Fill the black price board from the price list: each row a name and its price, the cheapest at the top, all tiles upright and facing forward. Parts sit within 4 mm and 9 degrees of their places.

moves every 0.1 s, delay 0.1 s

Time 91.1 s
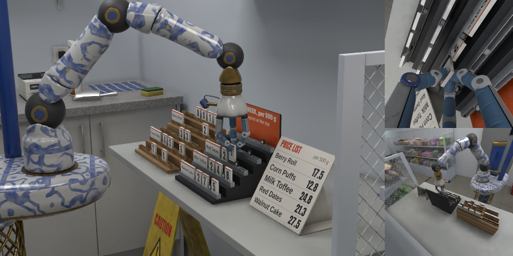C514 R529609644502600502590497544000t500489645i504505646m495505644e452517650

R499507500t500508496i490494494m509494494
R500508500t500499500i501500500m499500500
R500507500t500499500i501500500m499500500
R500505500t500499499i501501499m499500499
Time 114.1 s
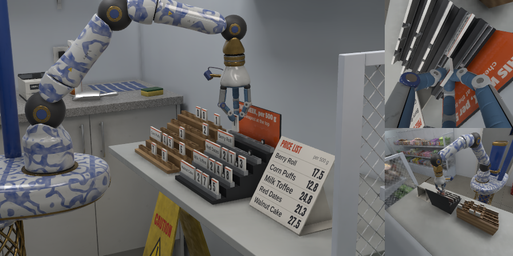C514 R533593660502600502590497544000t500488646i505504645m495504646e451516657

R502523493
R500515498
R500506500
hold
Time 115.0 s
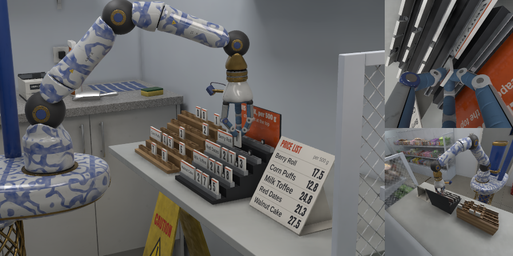C514 R534602658502600501590498544000t500488646i505504645m495504646e454518655

R501507500t500522486i474484477m527484476
R500507500t500508496i490494494m510494494
R500508500t500499500i500501500m499500500
R500507500t500499500i501501500m499500500
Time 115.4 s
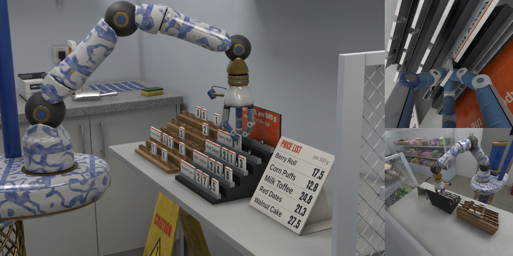C514 R534606658501600501590499543002t500487646i506504646m495504646e455520656

R500505500t500499499i501500499m499501499
Rt500499499i501500499m499501499
R500501500t500495500i506503500m494503500
Rt500493500i508504500m492504500
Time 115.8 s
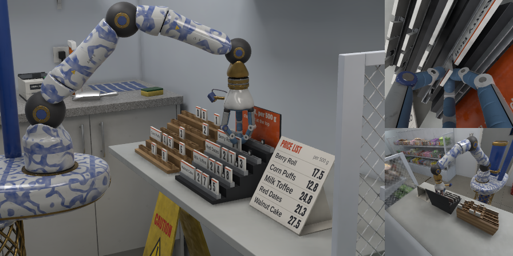C514 R534607658501600501590499543007t500484646i508505645m492506646e456520656

Rt500495501i507504501m492503501
Rt500499501i505502501
R500499500t500502501
R499495500m499501500
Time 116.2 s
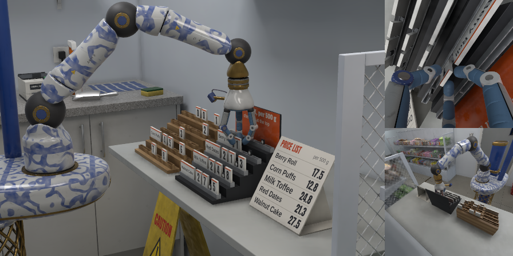C514 R534608658501600501590499543022t500479647i515509646m484509647e456520656

R499490500t500502500
R499485500
R498483502
R491486509
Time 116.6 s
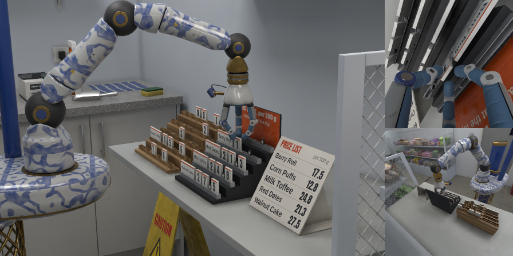C514 R534603658501600501590499543022t500481647i516509646m484510647e455519656

R482491517
R473496526
R466500533
R462503536
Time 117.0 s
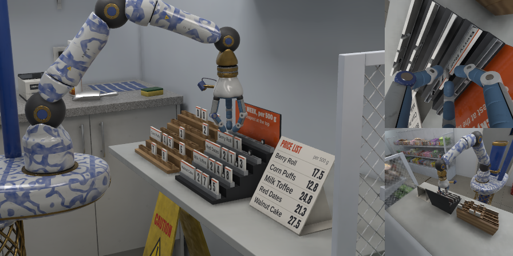C514 R525600666502600501590498543022t500481647i516509646m484510647e448514658

R461504537501499499500
R461504537
R461505537
R461506537
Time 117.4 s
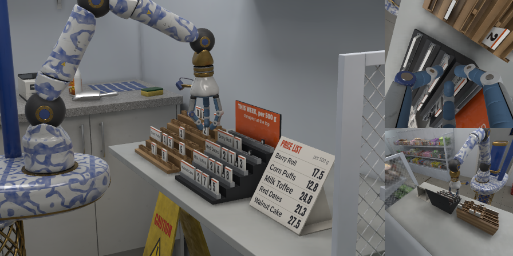C514 R509602681503600501590497544022t500481647i516509646m484510647e436507662

R461507537
R461507536501500500500
R462508537
R462508537
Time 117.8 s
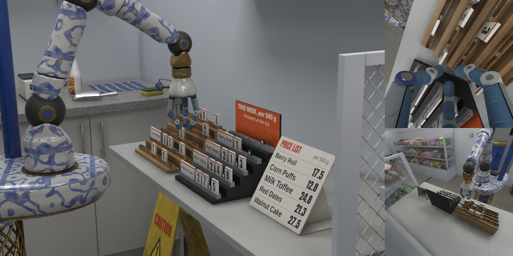C514 R493605697504600502590496544022t500481647i516509646m484510647e427503665

R462509537501500500500
R462511536
R465512533
R472514527500500500500
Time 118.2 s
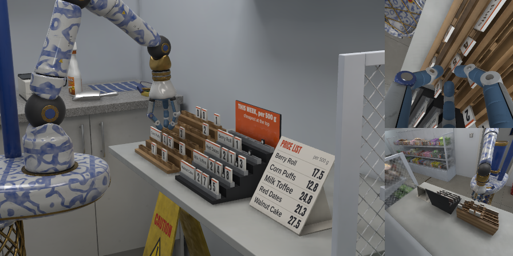C514 R477609712504600502590495544022t500481647i516509646m484510647e421502668

R479516520
R488514511
R495511504501500500500
R499506501
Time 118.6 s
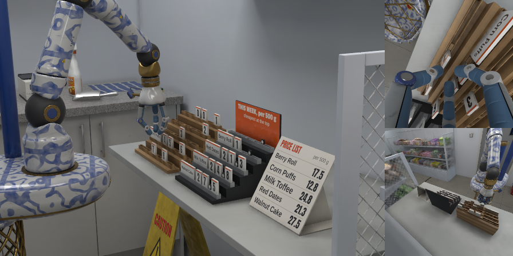C514 R469615719504600502590495544022t500481647i516509646m484510647e421503672

R500502500
hold
hold
R500504499
R500509499500499500500
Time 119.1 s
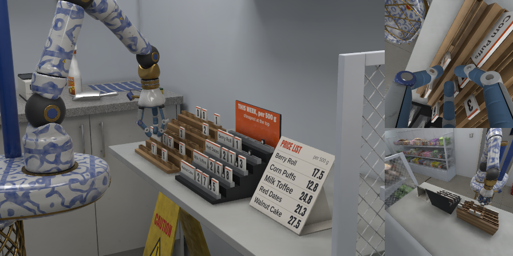C514 R469616719504600503590495544022t500481647i516509646m484510647e422503672

R500515499
R500519499t500504500i498499500m502498500
R500518500t500506500i496498500m504497500
R500514500t500506500
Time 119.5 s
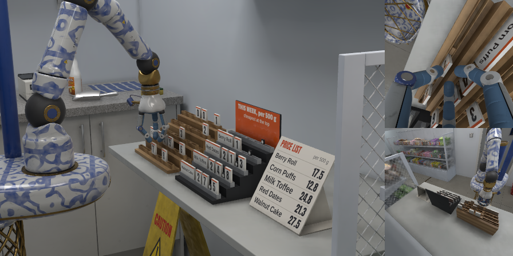C514 R469622719504600502589495544021t500482647i516509646m484509647e425504674

R500509500t500506500i496498500m505498500
R500505500i496498500m505498500
Rt500500499i496497500m500499500
Ri496496500m499500500
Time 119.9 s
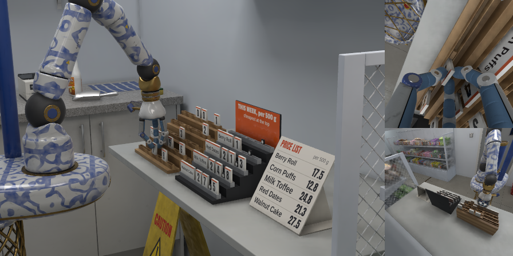C514 R469626719504600503589495544010t500488648i512508647m489508647e427506676

Ri495496499
Rt500501499i499498499m501499499
Rt500513494i486491491m515490491
R500499500t500524486i474484478m528483479
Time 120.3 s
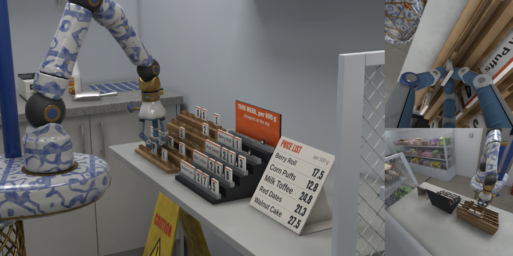C514 R469626719504600503589495544009t500486647i509506647m489507647e427506676

R500495500t500531478i467479467m532480469
R500490499i470480469m529481472
R501484498m528481473
R504479495i471479470
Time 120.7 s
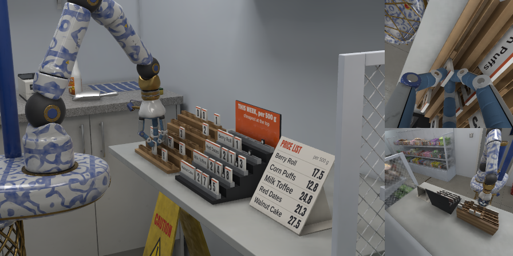C514 R469625719504600502589495544000t500489646i505505645m495505644e426505675

R511476486t500529480m530481471
R520476475
R529476466499500501500
R533476463
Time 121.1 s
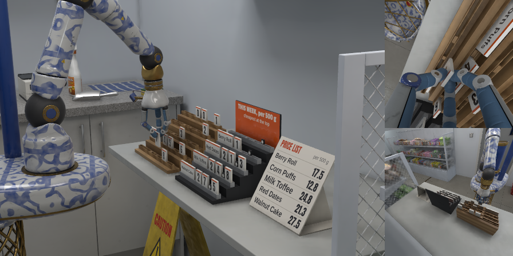C514 R475614711504600503589495544000t500489645i505505645m495505644e422502668

R535476462i469480469
R536477461
R537478461
R538480461
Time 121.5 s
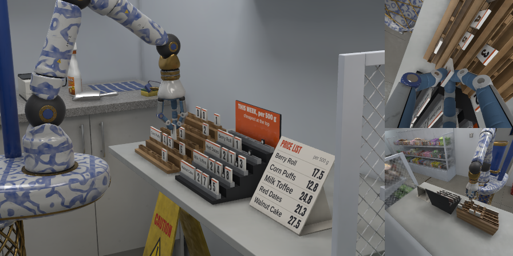C514 R488605698503600502589496545000t500489645i505505645m495505644e423502664

R538481461499501500500
R538481460
R538482461t500528480
R539483461
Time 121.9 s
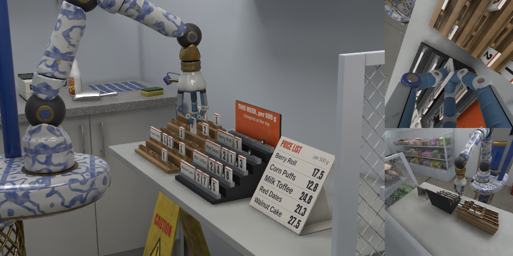C514 R504597681503600502590496544000t500490645i505505645m495505644e429504661

R539485461
R540487460499500500500
R540490461
R540495462
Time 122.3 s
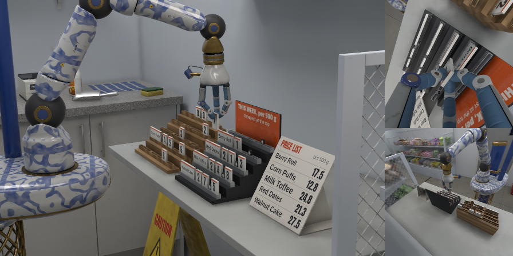C514 R520590665502600502590497544000t500489645i505505645m495505644e440509658

R536504467
R529514474
R519523484
R511528492
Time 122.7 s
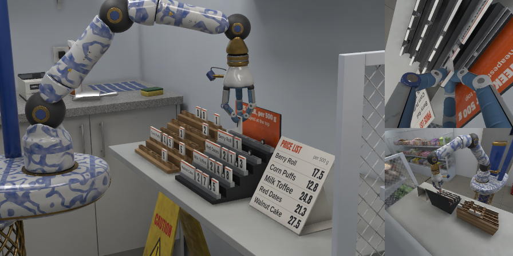C514 R535592651502600502590498544000t500489645i505505645m495505644e453518653

R505524498
R501516500
R499507500
hold
